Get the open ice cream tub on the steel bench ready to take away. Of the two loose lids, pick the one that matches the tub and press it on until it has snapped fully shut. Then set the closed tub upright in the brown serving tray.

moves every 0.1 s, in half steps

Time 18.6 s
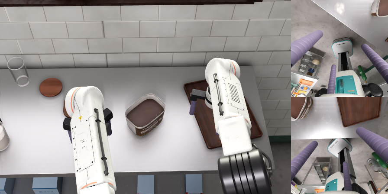C555 R561799433500600500569500573116e559707338 L464784396500600500569500573116e485717299

R499498496 L499498496
R492500500500502502500 L498502499502500500500
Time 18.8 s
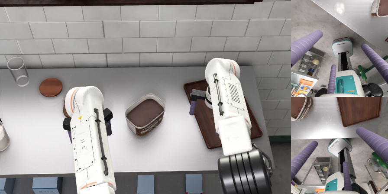C555 R560799433500600500569500573116e559707338 L464784396500600500569500573116e485717299

R481504505501506504500 L494508501505502497500
R460508513500514508500 L489516505511506495500
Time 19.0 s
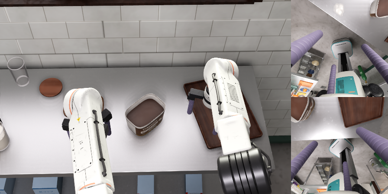C555 R558800434498600500571502570116e559707339 L463786397502600503570497572116e484717299

R436514523499520515500 L482524510517508492500
R421518531500524518500e484508539 L476530514518510490500
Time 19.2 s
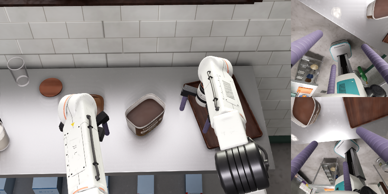C555 R550802437491600500577507564116e558707343 L461789398505599509572490569116e481717297

R415520532500526518500e478510540 L475534516520510489500
R414520535501528520500e480510539 L477534516522510489500
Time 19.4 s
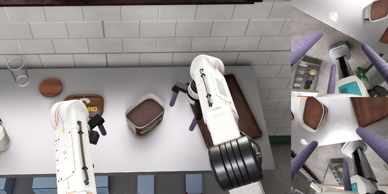C555 R540805442485599501582512555116e555708347 L458793400510598516574482565116e476718295

R414520535501528520500 L477534516522512489500
R413520533501528520500 L477532516522512491500
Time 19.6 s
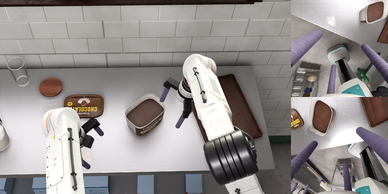C555 R530807446478598502587518546116e553709351 L455797403515596524576473559116e470719293

R412520535501528520500 L477532516522510491500
R414518536503528522500e477518534 L476532514522510489500
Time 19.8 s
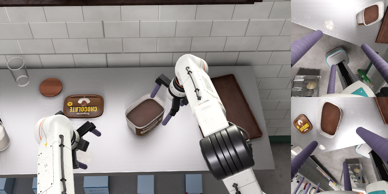C555 R520810450471596505590525536116e552711355 L453801405520593531577466554116e464721291

R414518536503528522500e472520531 L477534516522510489500
R414520535501528520500e475520533 L476534514522512489500
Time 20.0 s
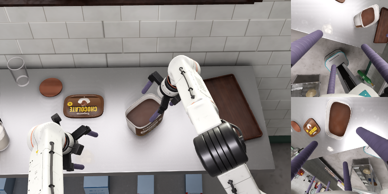C555 R510812454465593508591532527116e549713358 L450805407525589538578458547116e458725289

R414520535501528520500e475522533 L477532516522512489500
R414522536501528520500e472524531 L477532516522510489500
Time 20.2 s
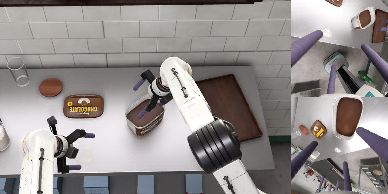C555 R501815458459591512591539516116e546715361 L447809409531585543578451540116e451730288

R414526536501530522500e470528532 L479530515522510489500
R416530538503528522500e468530532 L477530516522510489500
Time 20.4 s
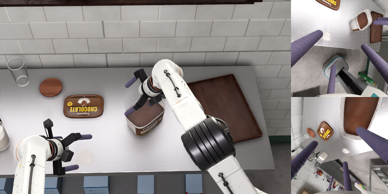C555 R491818462454587517589546506116e543718365 L444813411536579549577445532116e444735286

R418534538503528520500e467534534 L477532516522512489500
R418536538501528520500e467538534 L476532514522512489500
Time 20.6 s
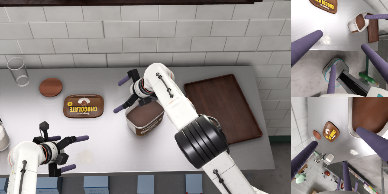C555 R482823467450584522586552497116e539721368 L442816413542573553576439524116e438742286

R418538538501528520500 L478532513520510489500
R418538536503528520500 L479530515522510489500
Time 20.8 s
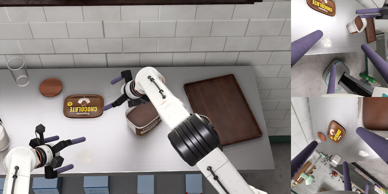C555 R472827471447580527581558488116e536726372 L439820414547567557574435516116e433750285

R418536538503528520500 L479530515522510489500
R418536538503528520500e460554532 L478530513522510489500
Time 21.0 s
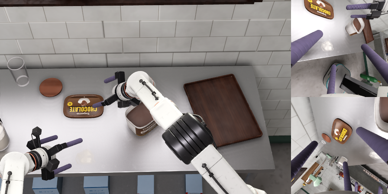C555 R463832475444576533575563479116e532730375 L436824416553560560572431507116e428758285

R420538537503528520500e457560528 L476530514522510489500
R420538537501528520500e460564530 L476532514522510487500
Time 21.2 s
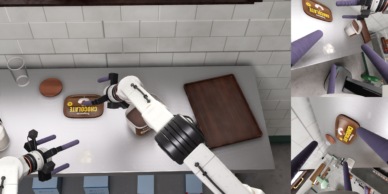C555 R454836480443572539567568472116e528736378 L433828418558553562568427498116e425767286

R418536538501528520500e470564540 L478530513522512489500
R422536537503528520500e477566542 L480530513520510489500
